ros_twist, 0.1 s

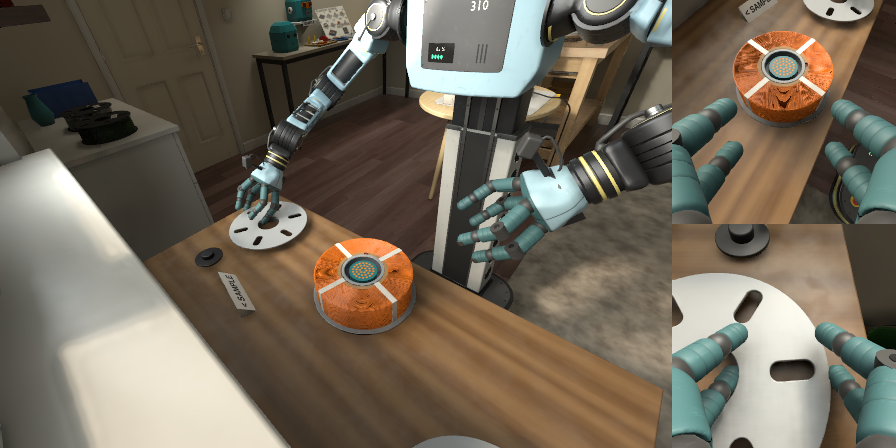R 569 -322 32, 73 -2 -69, 0 -100 4, 47, tips 19 -33 131, 19 30 131, -19 42 131, -19 -42 131. L 472 212 180, 37 -69 -62, -88 -48 1, 66, tips 18 41 131, 19 -41 131, -19 -41 131, -19 41 131. Camera 847 344 478, -52 -61 -60, -71 70 -9

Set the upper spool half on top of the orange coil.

right_twist: {linear: {x: 0.003, y: 0.007, z: 0.010}, angular: {x: 0.00, y: 0.00, z: 0.00}}
right_gripper: {position: 0.058}
right_thumb: {thumb_x: 0.000, thumb_y: 0.000, thumb_z: 0.000}
right_index: {index_x: 0.000, index_y: 0.000, index_z: 0.000}
right_middle: {middle_x: 0.000, middle_y: -0.013, middle_z: 0.000}
right_ring: {ring_x: 0.000, ring_y: 0.014, ring_z: 0.001}
left_twist: {linear: {x: 0.000, y: 0.000, z: 0.000}, angular: {x: 0.00, y: 0.00, z: 0.00}}
left_gripper: {position: 0.066}
left_thumb: {thumb_x: 0.000, thumb_y: 0.000, thumb_z: 0.000}
left_index: {index_x: 0.000, index_y: 0.000, index_z: 0.000}
left_middle: {middle_x: 0.000, middle_y: 0.000, middle_z: 0.000}
left_ring: {ring_x: 0.000, ring_y: 0.000, ring_z: 0.000}
